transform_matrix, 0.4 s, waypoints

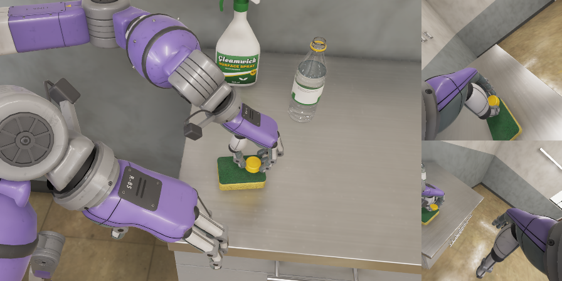R 563 -147 269, 0 0 -100, 100 0 0, 96, tips 15 -12 123, 21 106 124, 4 106 125, -13 107 122. L 671 109 79, 1 0 -100, -100 0 -1, 24, tips 15 -27 124, 22 -65 126, 4 -67 125, -12 -60 122. Camera 634 -359 711, -6 63 -77, 100 10 0
right matrix: -0.001 1.000 0.000 0.563 1.000 0.001 0.001 -0.147 0.001 0.000 -1.000 0.269; gripper: 0.096; thumb: 0.015 -0.012 0.123; index: 0.021 0.106 0.124; middle: 0.004 0.106 0.125; ring: -0.013 0.107 0.122
left matrix: 0.002 -1.000 0.011 0.671 -1.000 -0.002 0.001 0.109 -0.001 -0.011 -1.000 0.079; gripper: 0.024; thumb: 0.015 -0.027 0.124; index: 0.022 -0.065 0.126; middle: 0.004 -0.067 0.125; ring: -0.012 -0.060 0.122

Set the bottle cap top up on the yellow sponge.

right matrix: -0.001 1.000 0.000 0.563 1.000 0.001 0.000 -0.148 0.000 0.000 -1.000 0.268
left matrix: 0.001 -1.000 0.000 0.651 -1.000 -0.001 0.000 0.126 0.000 0.000 -1.000 0.063; gripper: 0.009; thumb: 0.016 -0.036 0.122; index: 0.021 -0.060 0.124; middle: 0.004 -0.062 0.124
